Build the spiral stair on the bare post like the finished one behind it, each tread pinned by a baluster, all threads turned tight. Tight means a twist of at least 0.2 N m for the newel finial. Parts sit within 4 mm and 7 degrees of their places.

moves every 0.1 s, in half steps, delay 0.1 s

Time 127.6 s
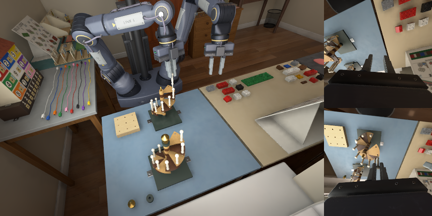C546 R502593389508599485587501549009e421546409 L553604403499597475600500496032e536540493

L524530510506478500500
L515518508504486499500
L505508505
L501502502
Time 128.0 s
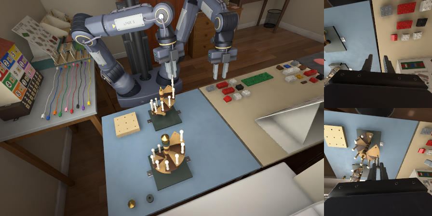C546 R502594389508599485587500549009e421546409 L558611405503598480599500513032e538540492

hold
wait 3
L496498501
hold
hold
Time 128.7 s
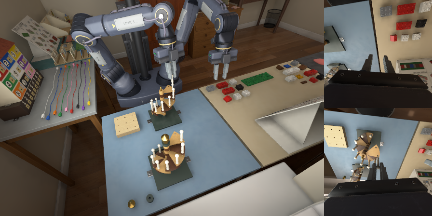C546 R502594389508599485587501549009e421546409 L559611405503598480599500513032e538541491

hold
R498504500
R499508498
R499514498
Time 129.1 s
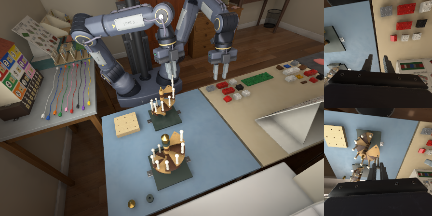C546 R502595389508599485587500549009e421546409 L559611405503598480599500513032e538540492

R498518500
R497520503
R497520503
R497518503
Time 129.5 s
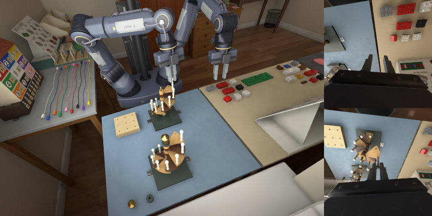C546 R502599389508599485587501549009e420547408 L559611405503598480599500513032e538540492

R498514501
R498508501
hold
hold
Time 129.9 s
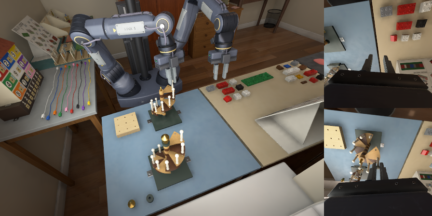C546 R502601389508599485587501549009e420547408 L559611405503598480599500513032e538540492

hold
hold
R499498504500500500514
hold
hold
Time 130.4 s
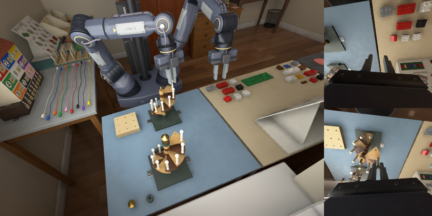C546 R502601389508599485587501549009e420547408 L559611405503598480599500513032e538540492

R498500501
hold
hold
R498496501
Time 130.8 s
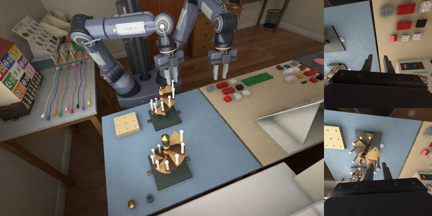C546 R502601389508599485587501549023e420547408 L559611405503598480599500513032e538540492

R498484501
R497468497
R490452481497496497500
R481446460493492496519
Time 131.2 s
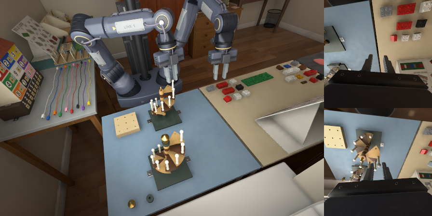C546 R502597389508599485587501549023e420546409 L559611405503598480599500513032e538540492

R467460432491490496500
R459480409491488494500
R454496396491488494500e460512480
R452498395491488494500
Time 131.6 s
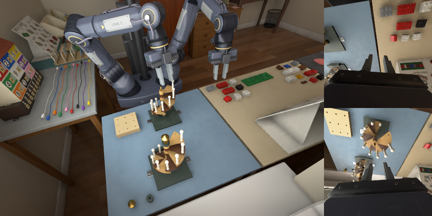C546 R495591374513597480583500555038e415546409 L559611405503598480599500513032e538540492

R452498395491488494500
R451496397491488494500
R453498398491488494500
R454498396489490493500
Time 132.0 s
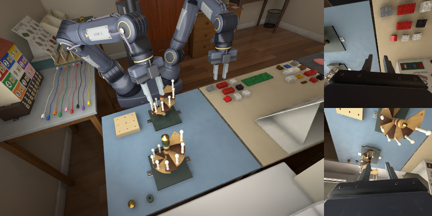C546 R486590352519595476578500562042e408549405 L559611405503598480599500513032e538541492

R452498395489490493500
R454498396492488492500
R455498398492488492500
R456502396492488492500
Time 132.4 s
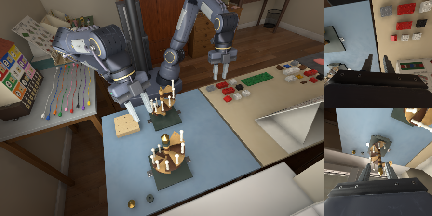C546 R476590331526593473573500569042e405553399 L559611405503598480599500513032e538541492

R461516398492488492500e498546450
R470536404492488492500
R484560416492490492500
R497578429492490492500 L500498502
